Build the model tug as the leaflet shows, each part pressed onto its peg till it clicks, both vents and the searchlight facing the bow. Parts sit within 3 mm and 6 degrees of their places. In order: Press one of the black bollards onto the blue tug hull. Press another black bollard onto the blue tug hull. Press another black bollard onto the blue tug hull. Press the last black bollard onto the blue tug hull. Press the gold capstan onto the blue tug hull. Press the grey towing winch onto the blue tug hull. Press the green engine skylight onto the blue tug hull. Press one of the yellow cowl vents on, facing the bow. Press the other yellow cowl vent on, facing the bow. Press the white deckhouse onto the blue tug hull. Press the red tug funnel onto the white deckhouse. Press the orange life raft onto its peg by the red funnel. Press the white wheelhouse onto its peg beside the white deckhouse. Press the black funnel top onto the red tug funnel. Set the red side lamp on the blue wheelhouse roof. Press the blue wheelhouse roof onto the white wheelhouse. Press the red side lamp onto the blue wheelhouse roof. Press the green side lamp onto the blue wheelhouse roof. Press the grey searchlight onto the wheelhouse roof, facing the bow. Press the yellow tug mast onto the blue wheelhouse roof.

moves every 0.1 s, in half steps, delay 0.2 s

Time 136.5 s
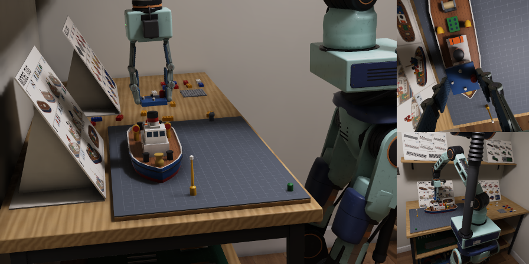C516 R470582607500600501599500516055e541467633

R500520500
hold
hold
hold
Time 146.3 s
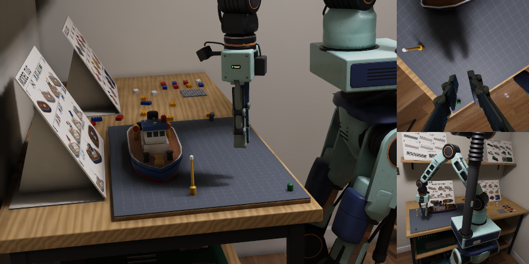C516 R519599575499600500519500598024e552464625

R571534450500450500500
R558536459498460500500
R537532471498474498500
R519526484500486498500
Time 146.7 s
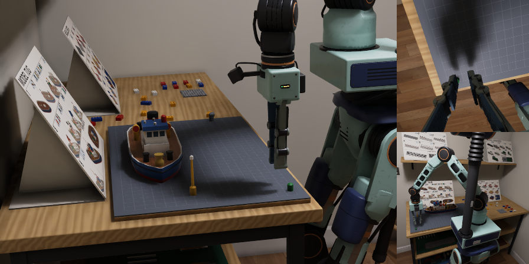C516 R535607563499600501479499598024e555469616

R509514494500494500500
R504506499
hold
hold
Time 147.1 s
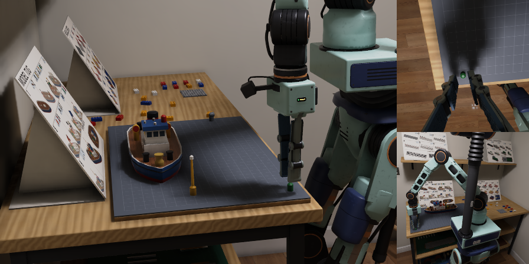C516 R539612560500600500470499595024e555473612

R498510500
R500520500
R500524500
R500518500
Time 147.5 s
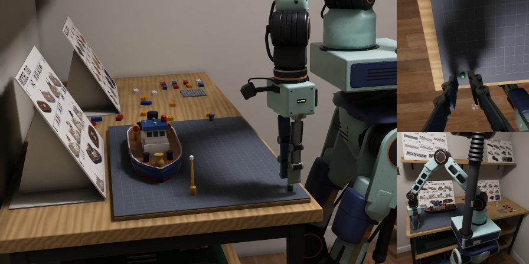C516 R539613560500600500470500595024e555473612

R500510500
hold
hold
R498500500500500500476
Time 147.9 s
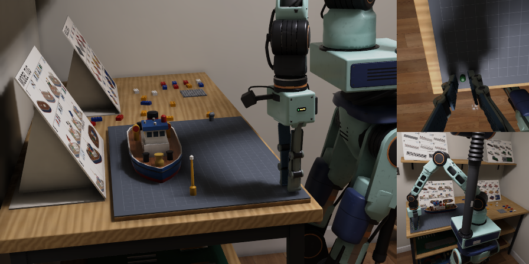C516 R539616560500600500470500595024e554475610

hold
hold
hold
hold
hold
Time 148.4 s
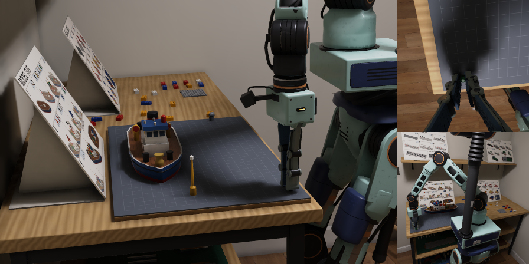C516 R539616560500600500470500595011e554475610

hold
hold
R493478506
R482456512
R458446525
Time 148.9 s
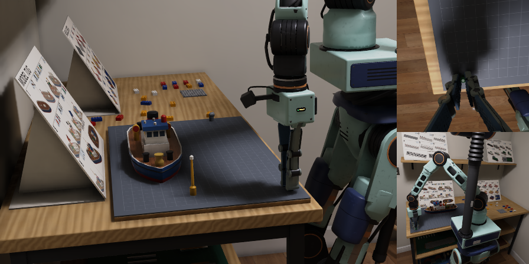C516 R539616560500600500470500595011e554475610

R435448539
R419456549
R415466551
R415470551
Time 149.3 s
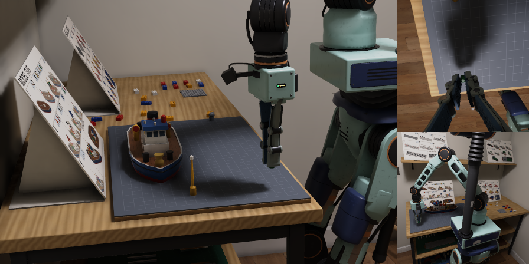C516 R528605567500600500470500595011e552469618

R415470549
R413470552
R413470552
R413470552500500500500
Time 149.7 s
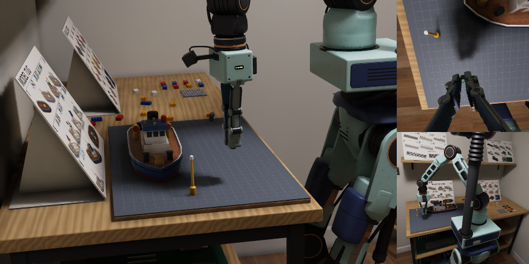C516 R512599577500600500470500595011e546466629

R413470552
R413470552
R413470552
R415472549
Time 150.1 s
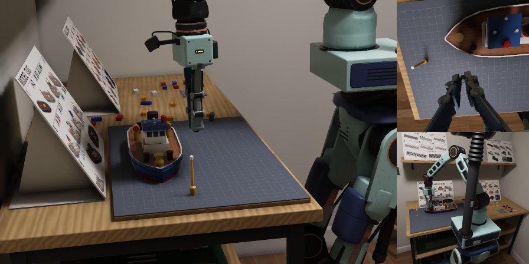C516 R491591590500600500470500595011e540466637

R415474549
R424486545
R439500538
R460514523e476520513
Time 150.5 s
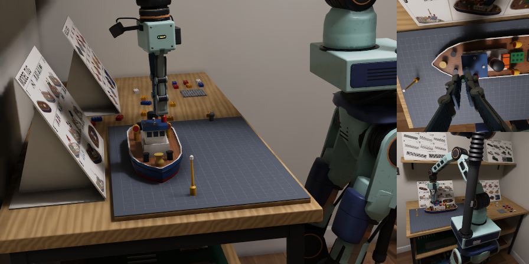C516 R472585601500600500470500595011e534468644

R480522511
R493514504
hold
R500500500
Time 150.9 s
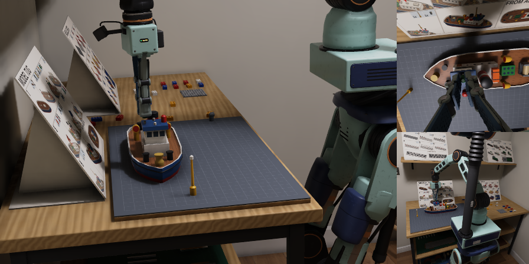C516 R465588605500600500470500595011e528473646

hold
hold
R500502500
R500506500
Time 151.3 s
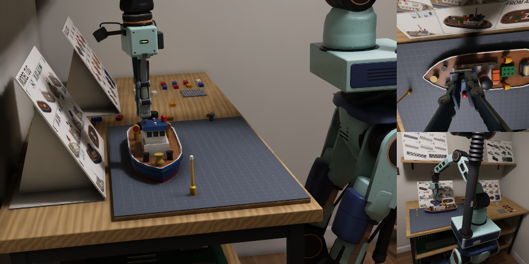C516 R464588605500600500470500595011e528473646

R500512500
R500512500
R500508500
hold
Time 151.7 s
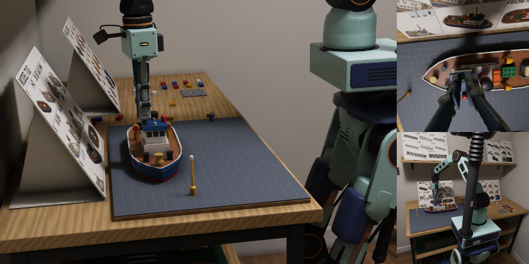C516 R464590605500600500470500595011e527474646

hold
hold
R502512502
R507522503
R507524505
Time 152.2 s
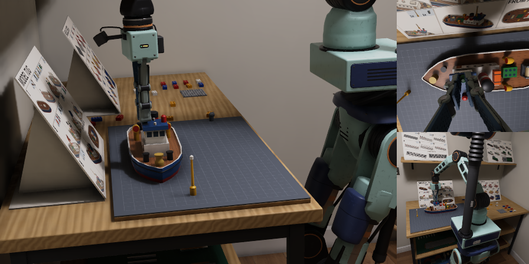C516 R464591605500600500470500595011e527474646

hold
hold
R502510502
R500500500
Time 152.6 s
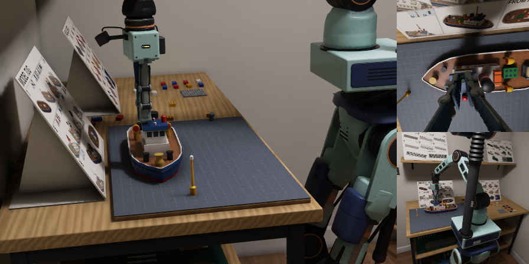C516 R465591605499600499470500595011e527474646

R500498500
R500496500
hold
hold
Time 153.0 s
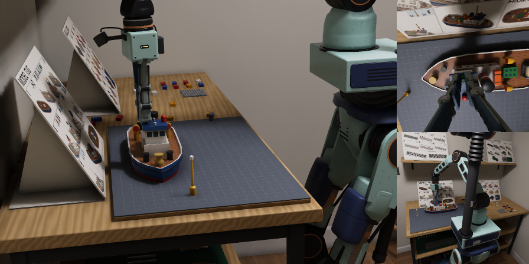C516 R465591605500600500470500595011e527474646

R500498500500500500510
R500500500500500500508
hold
hold
R500502500
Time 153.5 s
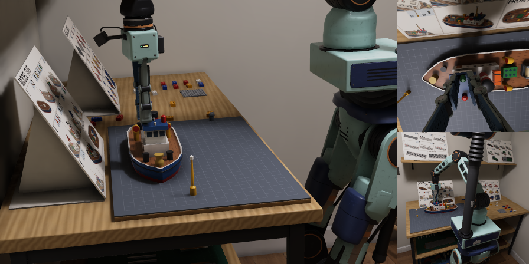C516 R465591605500600500470500595019e527474646

hold
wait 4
R501476504
R505452511
R518454543500496500500
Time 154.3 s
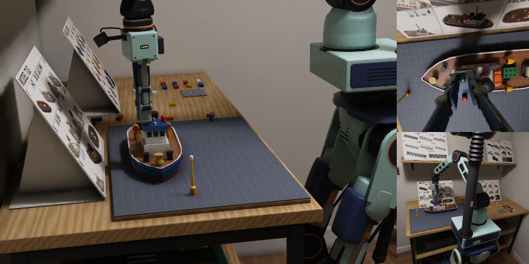C516 R465591606500600500470500595019e527474646

R533474577500494500507
R539498594500492500500
R540516598500492500500
R539526596502492498500
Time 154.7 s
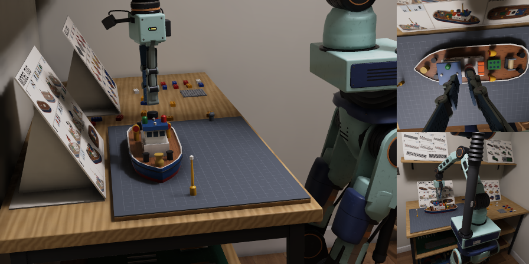C516 R468583614500600500468500595019e533467652

R540528598502492498500
R542526597500492500500
R542526599500492500500
R540526598502492500500
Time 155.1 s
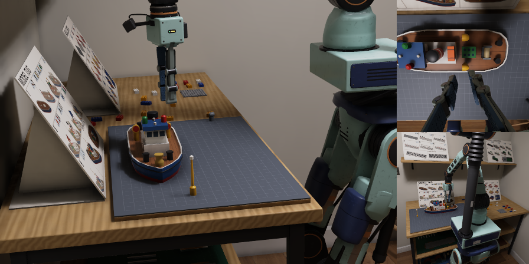C516 R478588638500600500461500592026e539461662

R540528598502492498500
R540528598502492498500
R542528599502492500500
R542526597500492500500
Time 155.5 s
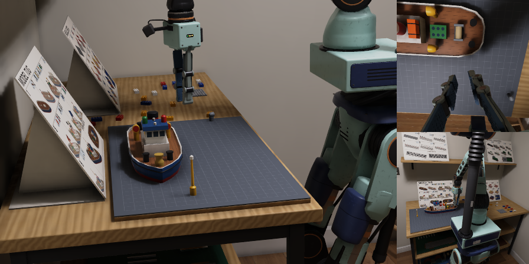C516 R487594659500600500455500589026e543458671

R540526598500494500500
R540528598502494500500
R539528594502492500500
R535530584502492500500
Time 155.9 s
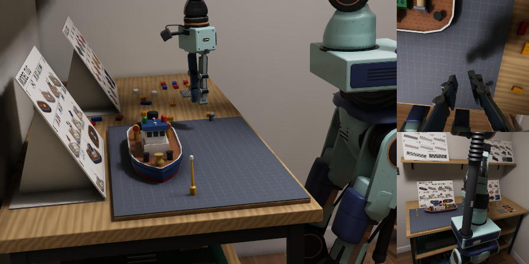C516 R495600678500600499451500587026e545457681

R527530568
R520528543500498498500
R511524522500498500500
R504514509502498500500
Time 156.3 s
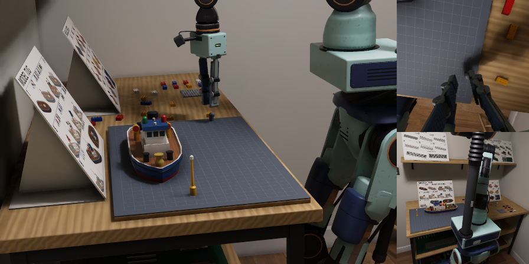C516 R503606696500600500447500585026e546459691

R500504502
hold
hold
R500516500500496500500
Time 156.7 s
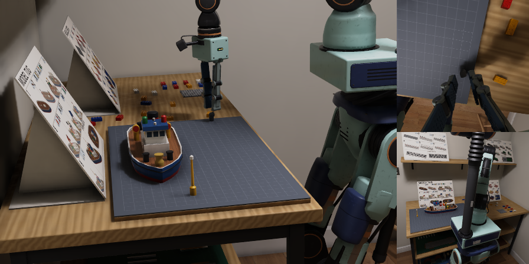C516 R504609699500600500446500584026e544461693

R500528500500492500500
R498528500500494500500
R498520500
R500510502
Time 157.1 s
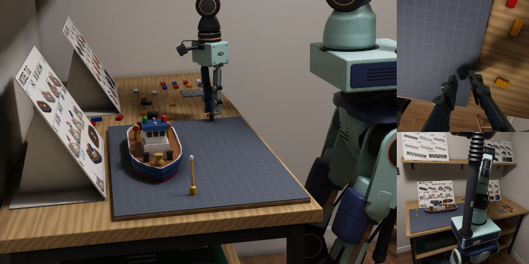C516 R504613699500600500443500582026e541463694

hold
hold
R500500500500500500474
hold
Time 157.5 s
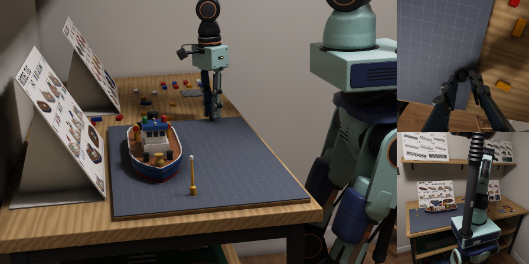C516 R504615699500600500443500582026e539465694

hold
hold
hold
hold
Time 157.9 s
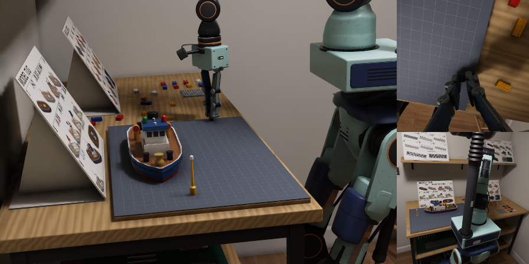C516 R504615699500600500443500582013e539465695

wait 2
R497478486500506500500
R491458469500518500500
R483452440500534500500
R473456416500548500500
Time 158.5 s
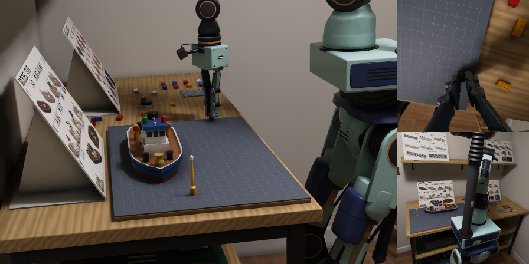C516 R504615699500600500443500582012e540464694

R466462403500558500500
R466466399500560500500
R466470399498560500500e501492440
R466470399498560500500
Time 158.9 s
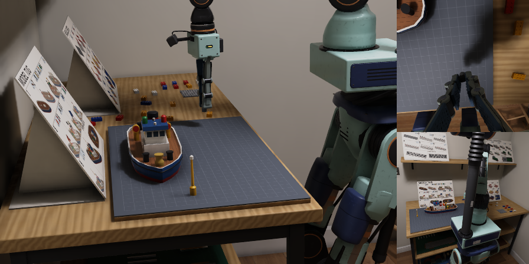C516 R499605685500600500469499595012e543458679

R466470401498560500500
R468470401500560500500
R468470401500560500500
R465468397498560500500
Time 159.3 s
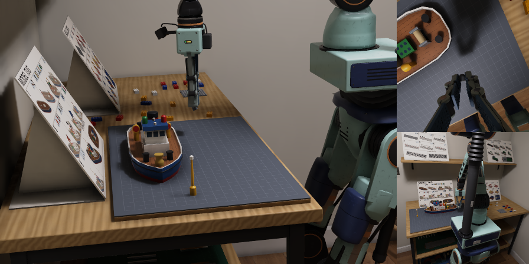C516 R491597660500600500519500598012e544457666

R466470399498560500500
R468470401500560500500
R468470399500560500500
R466470399500560502500
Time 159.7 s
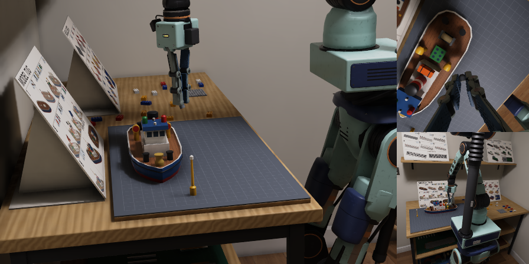C516 R484590638500600500560500580012e544458653

R466472399498560502500
R466476403498558500500
R471492412500552500500
R476512429500542500500
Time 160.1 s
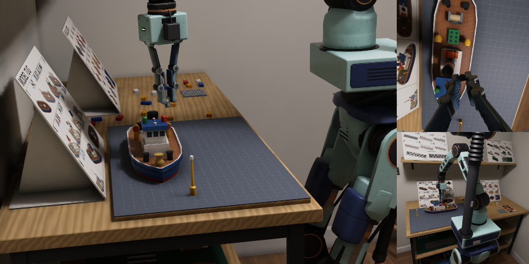C516 R477584619500600501586499550012e543462640

R485526458498526502500
R492526483498512502500
R499518496
hold
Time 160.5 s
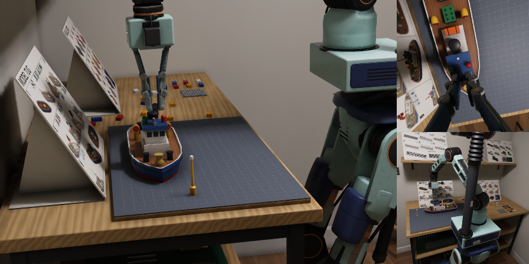C516 R471584602501600501599499517012e540469630

hold
hold
R510482498504500501500
R527468492511500502500
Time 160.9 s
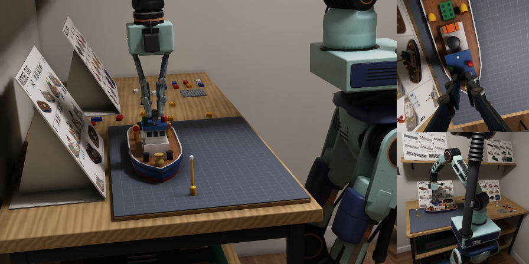C516 R471587601500600500599500514012e540470629

R556484484523500503500
R581514478536500504500
R589538474540500506500
R587552475540500506500
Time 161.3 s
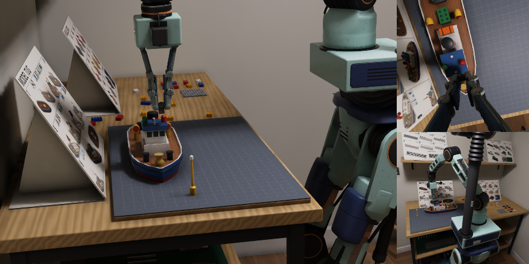C516 R475583600499600506599500514012e546468626

R573566480534500505500
R558574483526500505500
R535578490515500503500
R512570497
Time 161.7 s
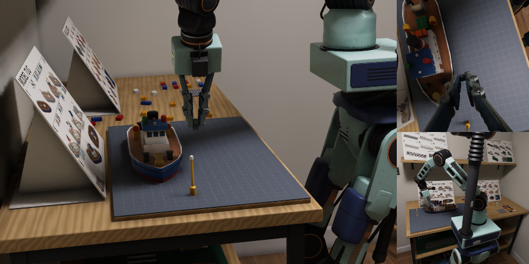C516 R495594594495593536599500514012e556475609

R500556500
R500536500
R502516500e490506502
hold
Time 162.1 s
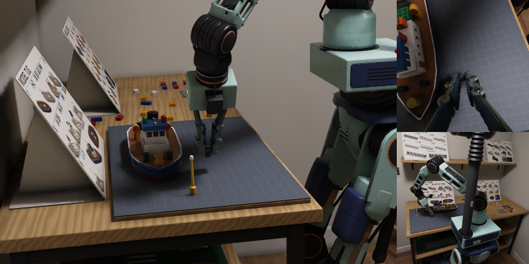C516 R499608593494590543599500514012e556485600

R500500500
hold
R500502500
R498512500
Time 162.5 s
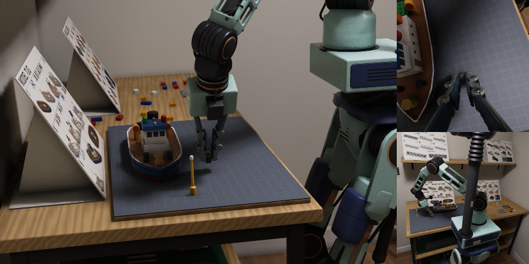C516 R499611593494591542599501514012e555486601

R498520500500498500500
R500520500
R500512500
hold
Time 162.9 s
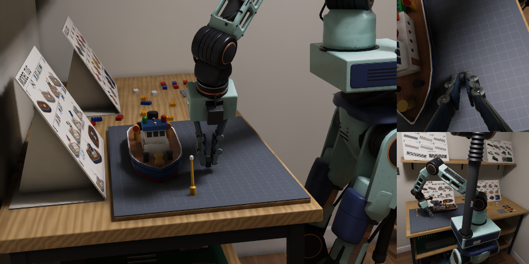C516 R499614593493591542599500515012e554487600

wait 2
R500502500
R500504500
R500504500
hold
